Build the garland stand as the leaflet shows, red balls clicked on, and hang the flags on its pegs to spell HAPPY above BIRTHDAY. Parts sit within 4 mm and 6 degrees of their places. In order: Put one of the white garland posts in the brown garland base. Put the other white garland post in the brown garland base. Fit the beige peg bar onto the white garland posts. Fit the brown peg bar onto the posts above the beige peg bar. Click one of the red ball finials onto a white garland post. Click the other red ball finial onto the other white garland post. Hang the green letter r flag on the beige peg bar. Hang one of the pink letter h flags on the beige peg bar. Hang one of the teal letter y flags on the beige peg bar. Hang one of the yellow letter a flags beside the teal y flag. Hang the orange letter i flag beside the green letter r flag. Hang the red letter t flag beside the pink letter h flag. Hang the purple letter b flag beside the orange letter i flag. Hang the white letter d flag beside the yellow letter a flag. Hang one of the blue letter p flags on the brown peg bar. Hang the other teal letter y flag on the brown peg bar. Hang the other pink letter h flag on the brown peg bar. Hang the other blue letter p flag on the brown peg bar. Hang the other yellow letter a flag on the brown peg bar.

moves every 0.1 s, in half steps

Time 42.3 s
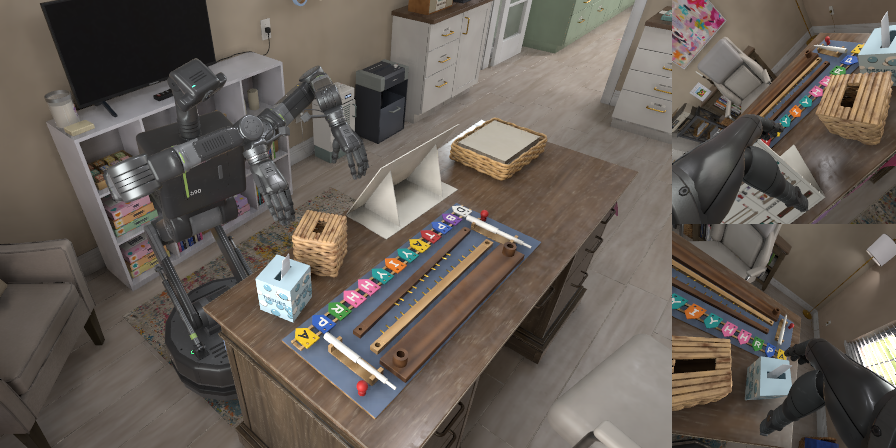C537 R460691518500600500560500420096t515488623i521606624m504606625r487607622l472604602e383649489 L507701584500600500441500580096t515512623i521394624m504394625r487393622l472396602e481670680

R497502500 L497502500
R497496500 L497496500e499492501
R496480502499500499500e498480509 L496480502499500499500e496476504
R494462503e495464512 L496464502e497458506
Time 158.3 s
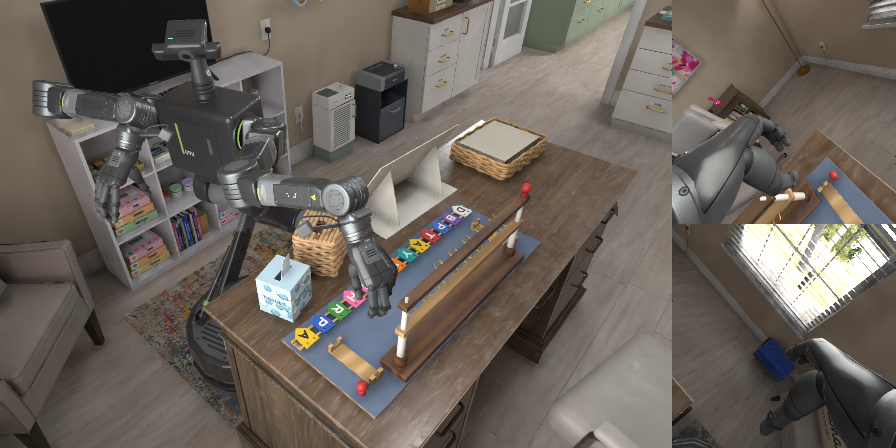C537 R374668491500600501456500410096t515488623i521606624m504606625r487607622l472604602e314628552 L514678418500600501448499585037t515479624i524427625m506427625r490460566l478461560e445651486

hold
hold
hold
hold
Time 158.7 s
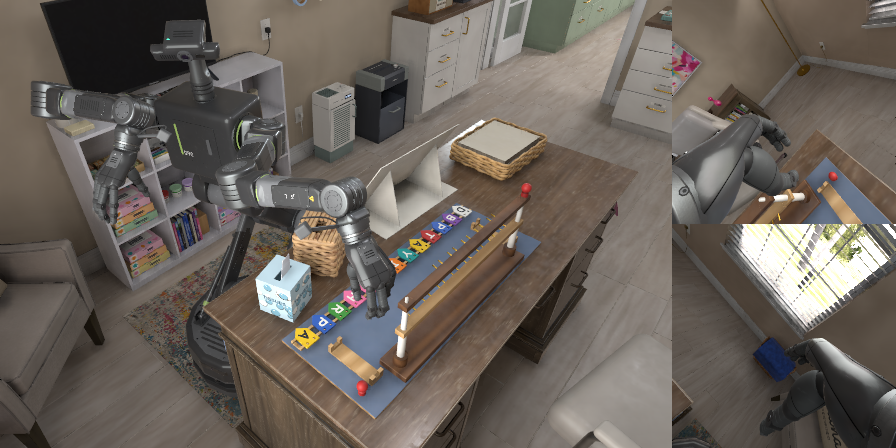C537 R373668491500600501456500410096t515488623i521606624m504606625r487607622l472604602e314628552 L514678417500600501448499585037t515479624i524427625m506427625r490460566l478461560e445651486

L497520503
L497542503
L497570503
L500588503
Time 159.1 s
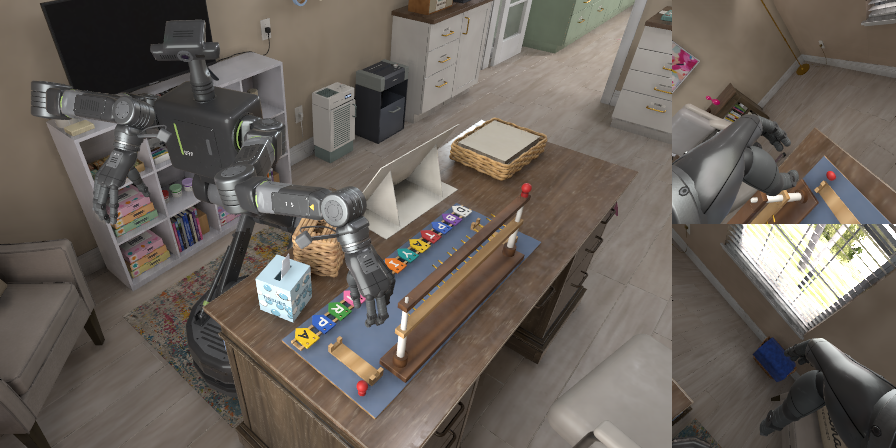C537 R373669491500600501456500410096t515488623i521606624m504606625r487607622l472604602e314628552 L513686417500600501448499585037t515479624i524427625m506427625r490460566l478461560e443655485

L500606506
L500614506
L499620504
L499618504499500499500
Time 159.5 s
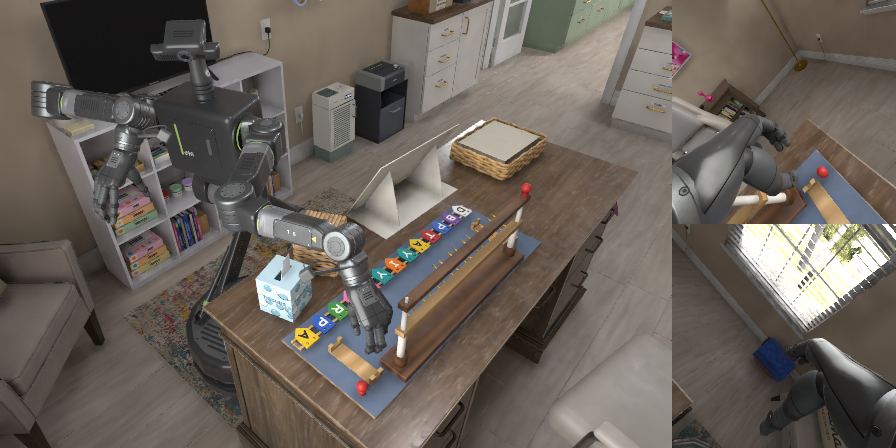C537 R373669491500600501456500410096t515488623i521606624m504606625r487607622l472604602e314628552 L514710418500600501448499586037t515479624i524427625m506427625r490460566l478461560e441668485

L499616504e502564504
L499608504
L502592504
L500572503
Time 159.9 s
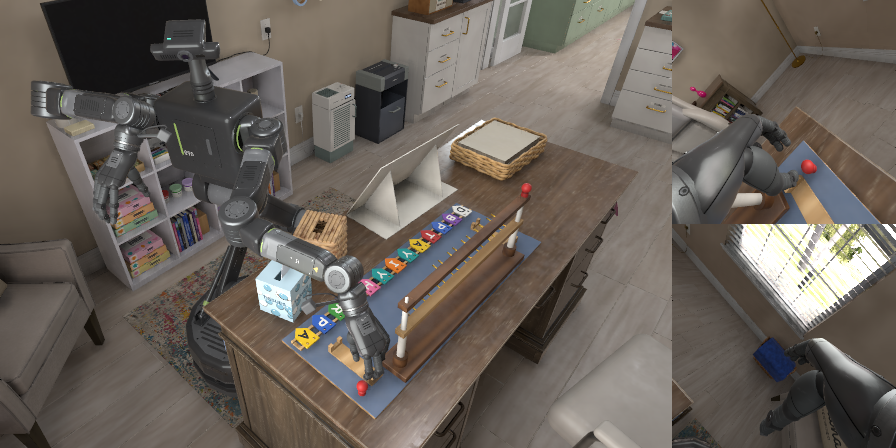C537 R373669491500600501456500410096t515488623i521606624m504606625r487607622l472604602e314628552 L514732418500600500448500586037t515479624i524427625m506427625r490460566l478461560e441680486

L499552504
L499536504
L499516501
L499506501
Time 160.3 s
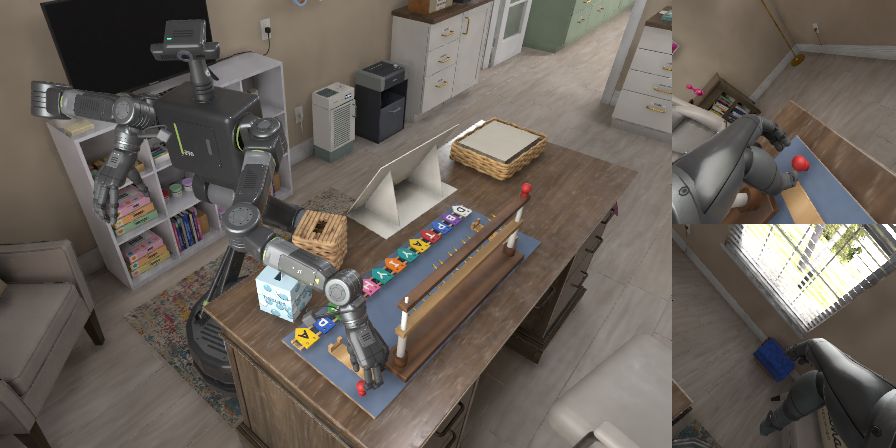C537 R373669491500600501456500410096t515488623i521606624m504606625r487607622l472604602e314628552 L514740418500600500448500586037t515479624i524427625m506427625r490460566l478461560e442684487

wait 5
L499498501
hold
hold
hold
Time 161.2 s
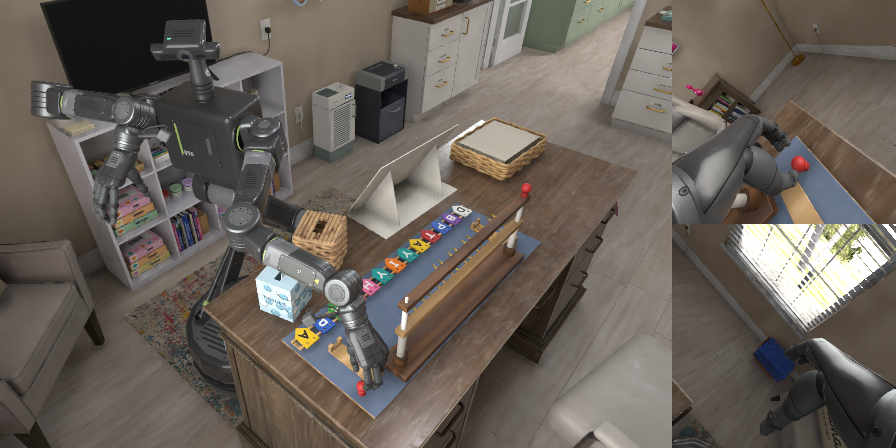C537 R373669491500600501456500410096t515488623i521606624m504606625r487607622l472604602e314628552 L514740418500600500448500586037t515479624i524427625m506427625r490460566l478461560e442684487

L499514504
L499530504
L499538504
L500538503
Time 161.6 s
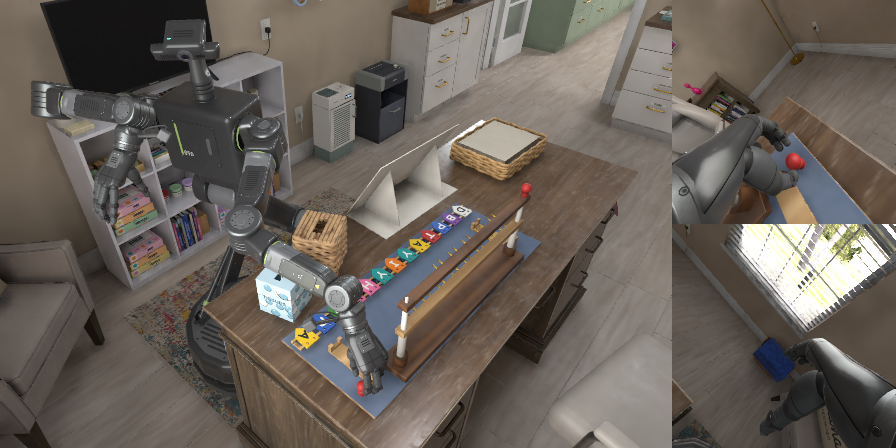C537 R373669491500600501456500410096t515488623i521606624m504606625r487607622l472604602e314628552 L514745418500600500448500585037t515479624i524427625m506427625r490460566l478461560e443687487

L499536501
L499532501
L499526501
L500520503
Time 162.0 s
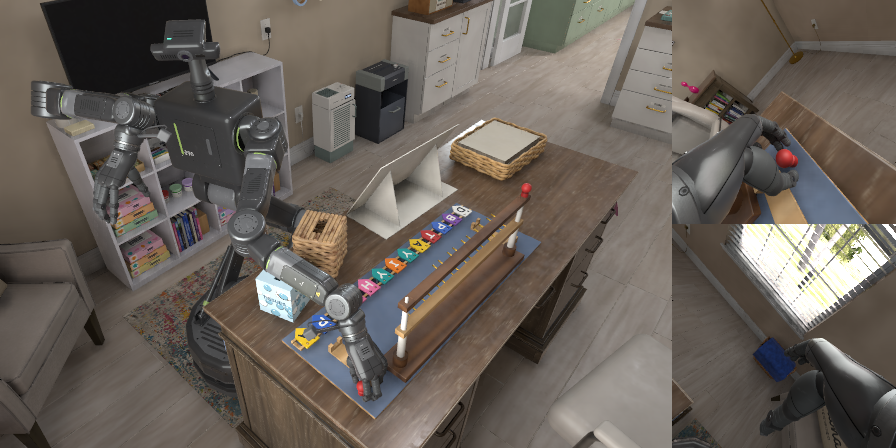C537 R373669491500600501456500410096t515488623i521606624m504606625r487607622l472604602e314628552 L514752418500600500448500586037t515479624i524427625m506427625r490460566l478461560e444690488

L500512503
hold
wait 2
Lt500495500i500505500m500505500
hold
